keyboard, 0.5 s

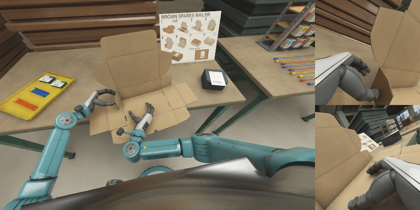R -99 481 300, -45 28 85, 86 -11 49, 86, tips 23 -2 125, 22 98 125, 10 102 125. L -235 443 349, 84 41 35, 36 6 -93, 50, tips 14 -16 124, 21 -80 126, 4 -81 125. Base. Head -10 56. Camera 1310, 0 83 56, 100 0 0

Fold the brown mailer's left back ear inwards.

R> x1 L> d36 f5 w6 i1 x45 thumb 2 -27 -6 index 0 20 -4 middle 0 14 -2
